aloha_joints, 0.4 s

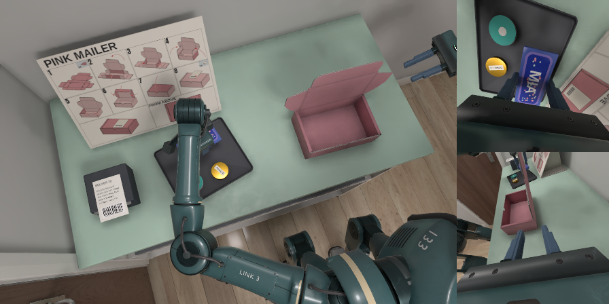R joints 73 51 -68 74 -45 77 -74, 535 -197 152, -2 86 -50, 100 1 -2, 35. L joints 71 60 -61 79 -102 99 -56, 507 428 77, 1 0 -100, 95 31 1, 55. Torso joints 371. Base. Camera 188 422 958, 29 -7 -95, -25 -97 0
[1.231, 1.046, -1.065, 1.377, -1.778, 1.727, -0.983, 0.50, 1.273, 0.896, -1.180, 1.288, -0.792, 1.343, -1.300, 0.32, 0.371, 0.000, 0.000, 0.000]

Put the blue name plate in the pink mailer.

[1.258, 0.972, -1.071, 1.716, -1.709, 1.829, -0.710, 0.46, 1.272, 0.896, -1.181, 1.288, -0.792, 1.342, -1.301, 0.32, 0.372, 0.000, 0.000, 0.000]
